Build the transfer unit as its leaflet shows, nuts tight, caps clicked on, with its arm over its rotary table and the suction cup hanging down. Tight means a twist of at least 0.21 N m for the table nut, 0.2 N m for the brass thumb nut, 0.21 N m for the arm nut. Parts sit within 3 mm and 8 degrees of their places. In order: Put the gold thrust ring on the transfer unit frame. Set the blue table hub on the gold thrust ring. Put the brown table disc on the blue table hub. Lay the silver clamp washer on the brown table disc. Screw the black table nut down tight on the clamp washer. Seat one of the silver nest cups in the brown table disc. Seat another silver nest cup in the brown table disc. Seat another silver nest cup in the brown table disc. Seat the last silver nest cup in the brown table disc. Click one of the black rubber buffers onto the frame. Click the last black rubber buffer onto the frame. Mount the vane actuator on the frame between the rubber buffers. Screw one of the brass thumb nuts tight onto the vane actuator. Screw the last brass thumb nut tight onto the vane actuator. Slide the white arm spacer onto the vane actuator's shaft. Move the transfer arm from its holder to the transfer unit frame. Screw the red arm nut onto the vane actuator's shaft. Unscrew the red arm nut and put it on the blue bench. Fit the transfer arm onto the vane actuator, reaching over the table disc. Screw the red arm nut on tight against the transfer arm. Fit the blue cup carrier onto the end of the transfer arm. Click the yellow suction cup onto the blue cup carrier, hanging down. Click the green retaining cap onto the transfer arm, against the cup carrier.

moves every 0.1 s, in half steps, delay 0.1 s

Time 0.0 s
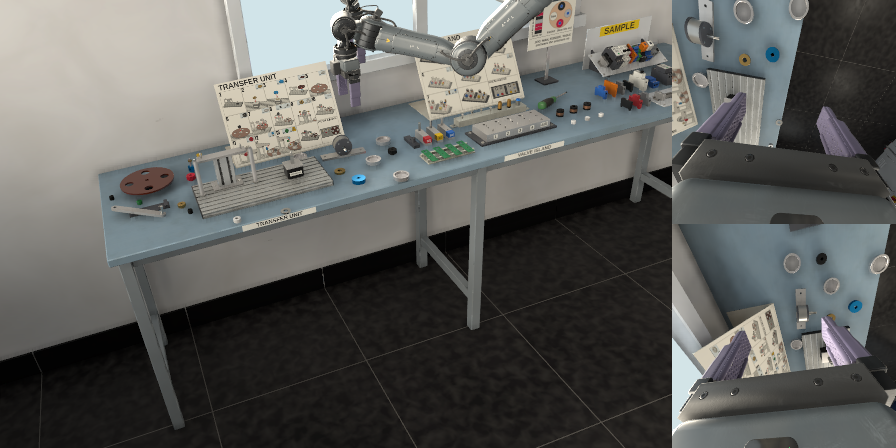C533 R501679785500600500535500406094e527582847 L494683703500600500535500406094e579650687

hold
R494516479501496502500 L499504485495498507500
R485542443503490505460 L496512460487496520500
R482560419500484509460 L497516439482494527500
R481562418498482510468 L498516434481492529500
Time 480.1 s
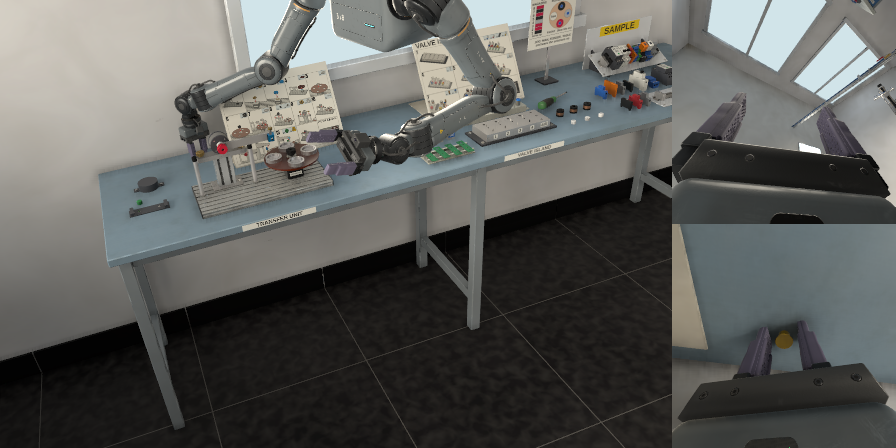C533 R350759780500600501424500435036e432671758 L476664583419472449538540417094e593671665

hold
R502500499499500498464
hold
hold
hold
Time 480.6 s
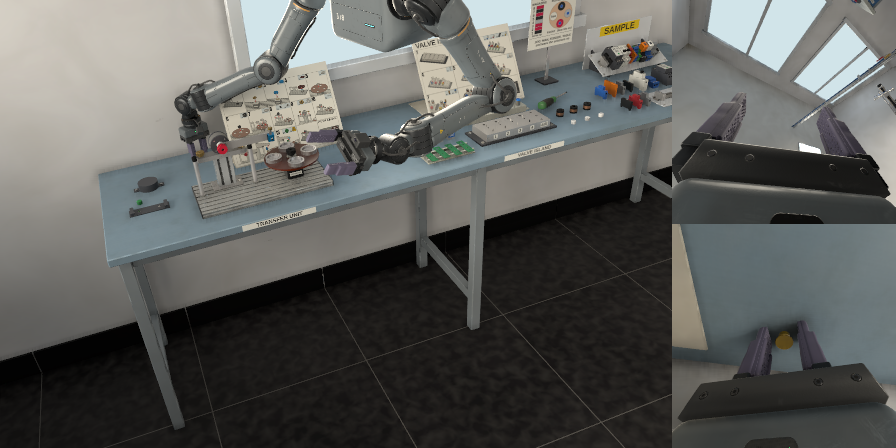C533 R350759779500600500424500435026e431671758 L476664583419472449538540417094e593671665

hold
hold
hold
hold
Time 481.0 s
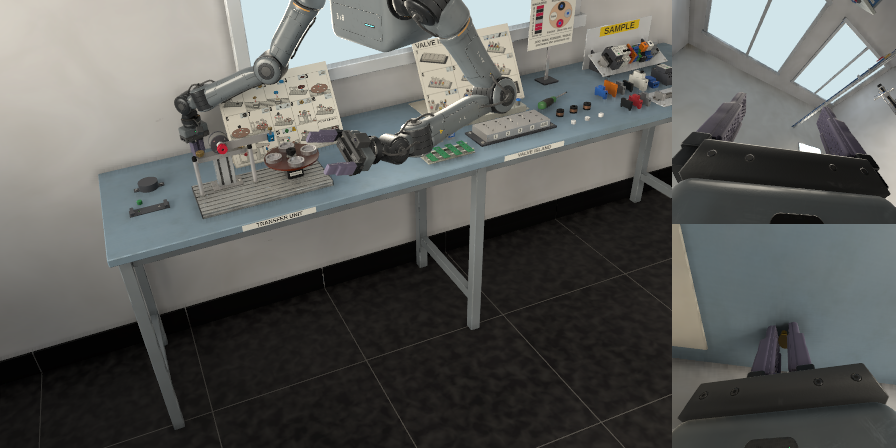C533 R350759779500600500424500435013e431671758 L476664583419472449538540417094e593671665

hold
R500478500
R500454500
R501446502
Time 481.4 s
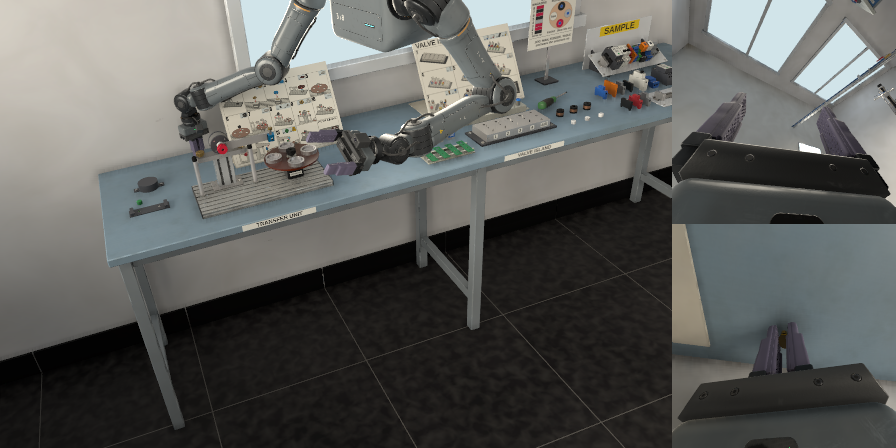C533 R350754779500600500424500435013e434673758 L476664583419472449538540417094e593671665

R500446500
R501446497503494501500
R501446493505486502500
R504448489508478503500
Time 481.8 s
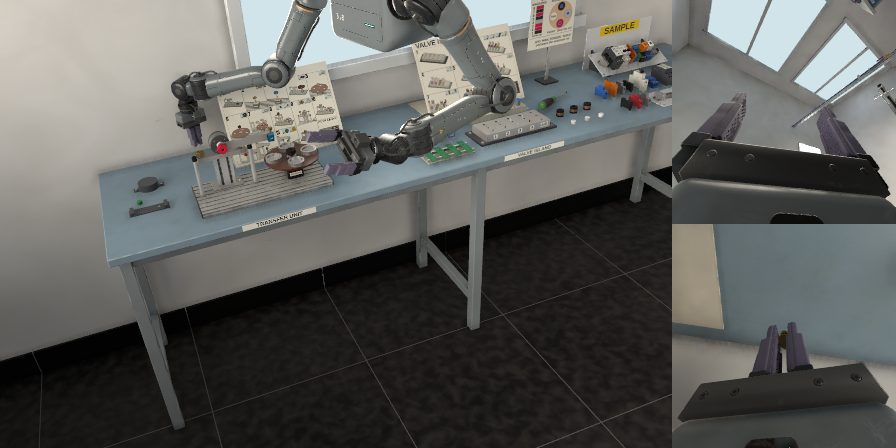C533 R350742779499600502427501431013e438675758 L476664583419472449538540417094e593671665

R504450487509470504500
R508456485509466504500
R505462484509466504500
R502468486509466504500
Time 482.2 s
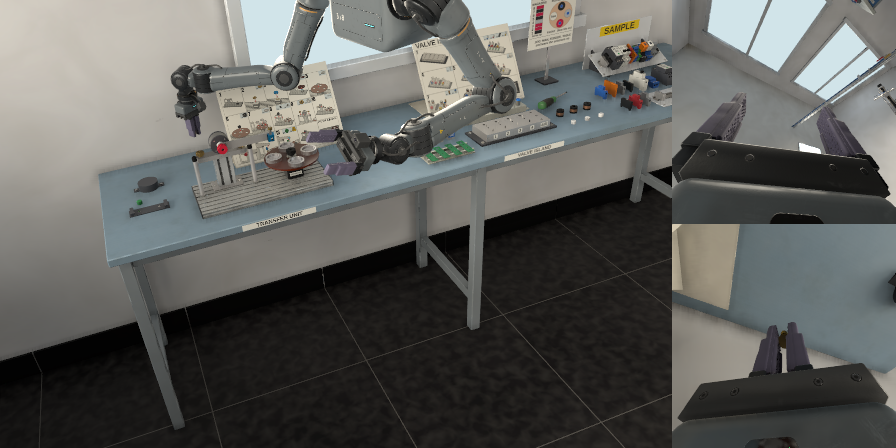C533 R352732775494599509446504416013e445678760 L476664583419472449539540417094e593671665

R500470487506466504500
R498474487504466504500
R496476487504466504500
R493480486504466504500
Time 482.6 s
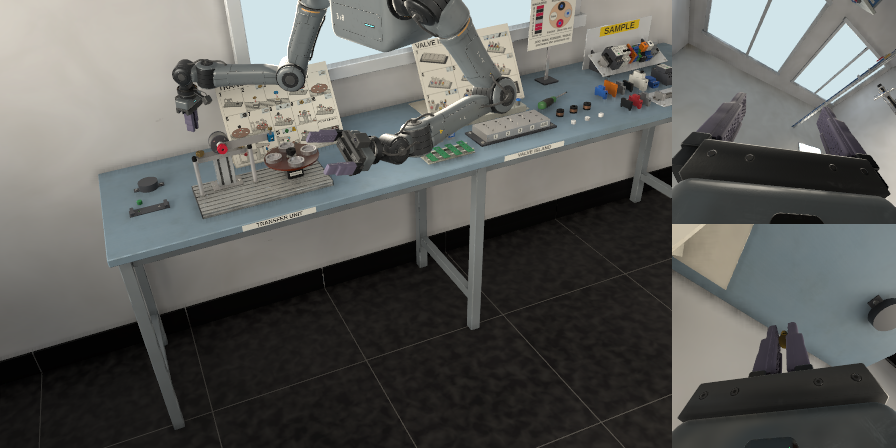C533 R351726773488599511470507405013e448679760 L476664583419472449538540417094e593671665

R491482487504466504500
R489484487504466504500
R487486488504466504500
R485484487504466504500
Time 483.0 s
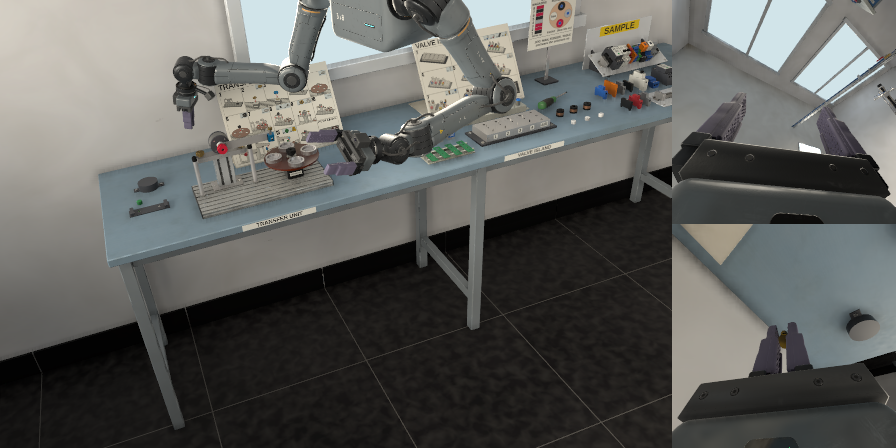C533 R349722770482598511495510401013e449679759 L476664583419472449539540417094e593671665

R485486487504466503500
R482486487504466503500
R482486487504466503500
R482486487505466502500
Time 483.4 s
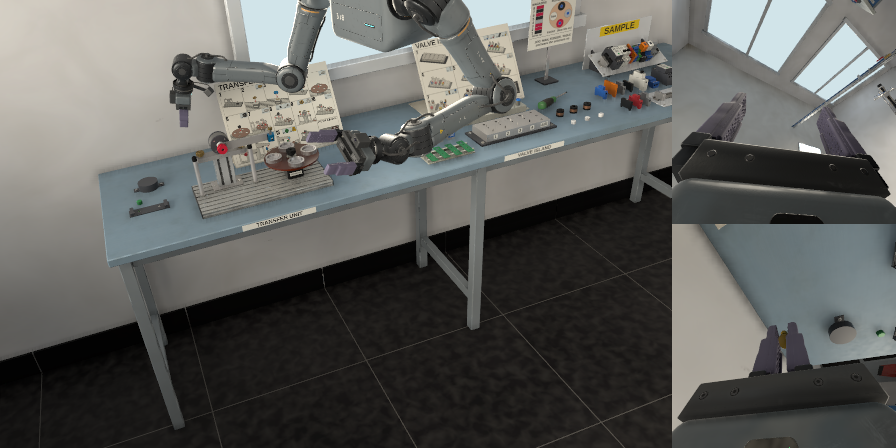C533 R345719767477597508521513403013e447679758 L476664583419472449539540417094e593671665

R482486487505468502500
R487490491503476501500
R493494495500486500500
R498498496500494500500
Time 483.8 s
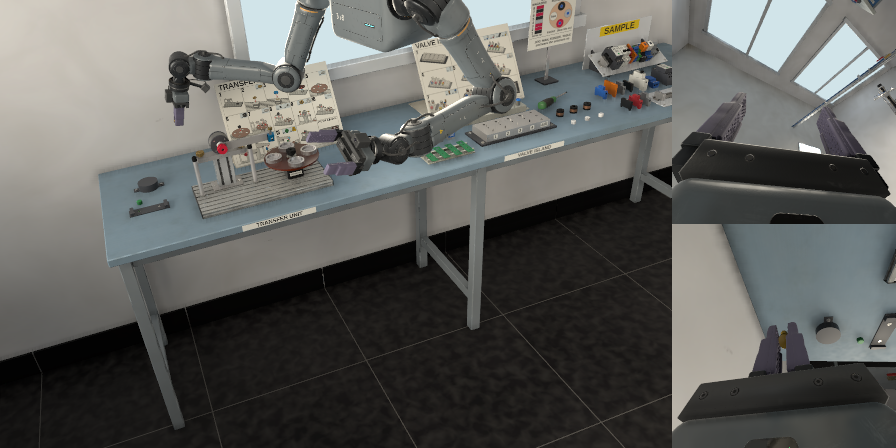C533 R343717765475597506538516409013e445678756 L476664583419472449538540417094e593671665

hold
hold
hold
B498501501
B493502504
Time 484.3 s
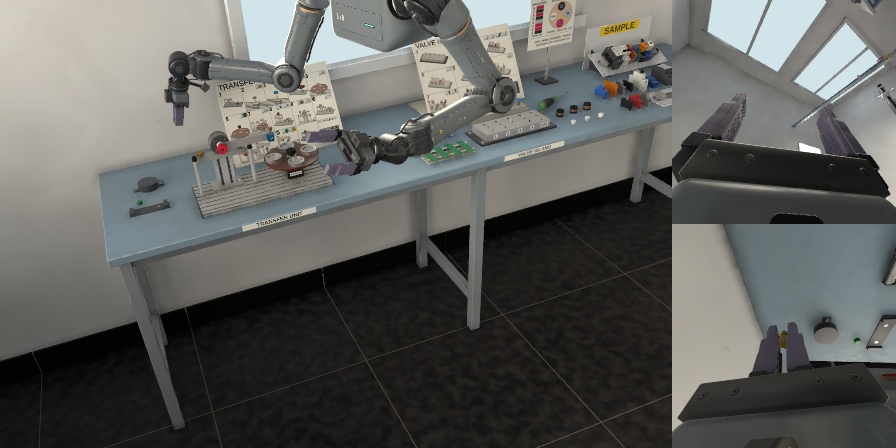C533 R342717764475597506539516409013e445678756 L476664583419472449539540417094e594671665

B485503509
B476503514
B468504519
B461506523
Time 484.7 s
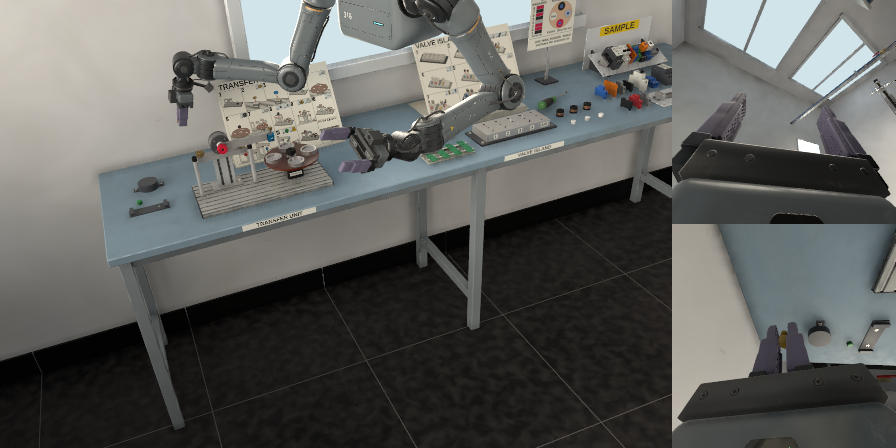C533 R349717762475597505542516411013e452678758 L490664586421472446542540419094e604671673

B455507527
B449508530
B443508533
B439509536
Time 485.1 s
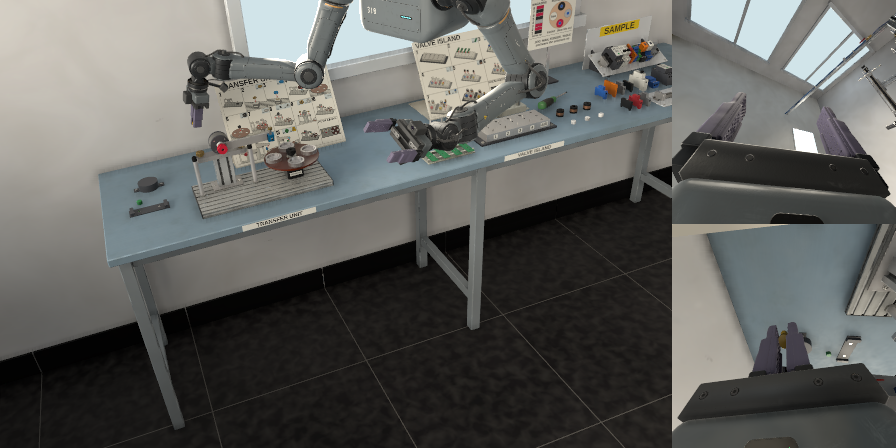C533 R364717756474597503550516415013e467678762 L520664594426472439549540423094e626671691

B436509538
B433509540
B431509541
B431509541
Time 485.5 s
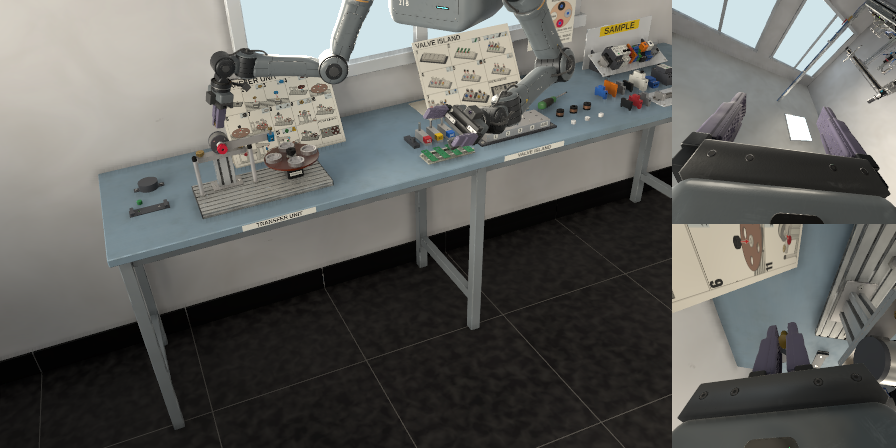C533 R385717751474597500560516422013e486678770 L560664610434472430558540429094e653671718

B432509540
B433509539
R498498501 B435509538
B438509537
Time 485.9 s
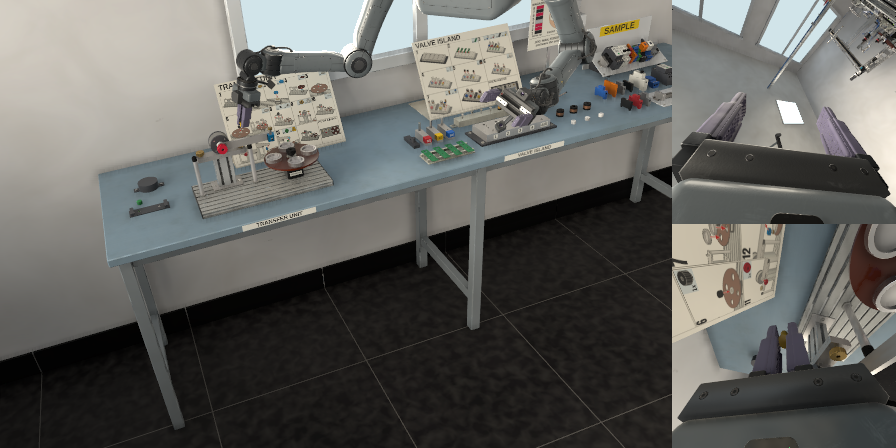C533 R407717750474597497569516430013e505678780 L597664630443472423566540437094e677671749

B443508534
B448507531
B453507528
B460506524
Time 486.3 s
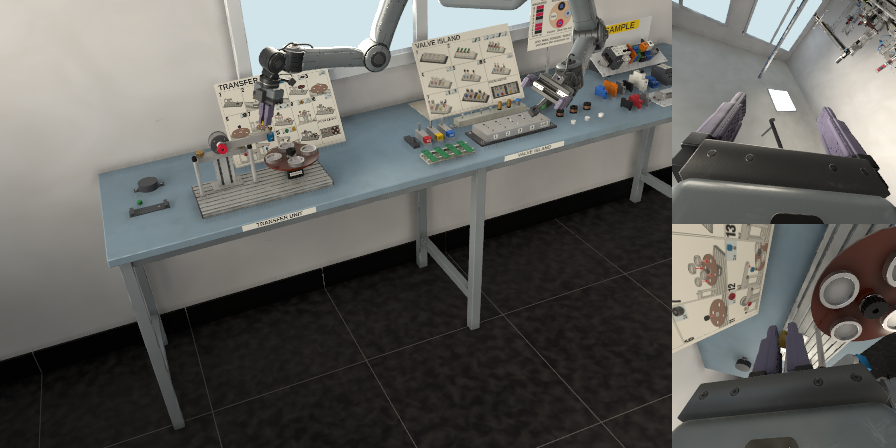C533 R424717750475597494576516437013e518678789 L625664650451472417572540444094e693671776

B467505520
B474504515
B482503510
B491502506
